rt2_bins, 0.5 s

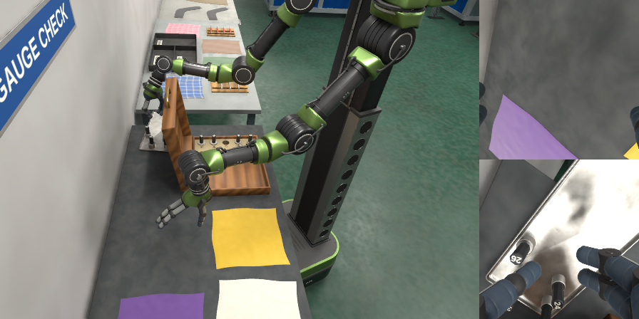R 624 -445 111, 2 2 -100, -95 -31 -2, 32, tips 0 -25 145, 12 24 146, -12 24 146. L 727 220 135, 48 0 -88, -88 0 -48, 126, tips 0 75 145, 12 -74 147, -12 -74 147. Base. Camera 919 875 1015, -38 -65 -66, -89 45 7

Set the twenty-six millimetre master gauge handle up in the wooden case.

0 160 146 120 128 127 127 190 128 128 128 128 128 128 128 128 128 128 128 128 128 128 128 0 128 128 128 128 128 128 128 128 128 128 128 128
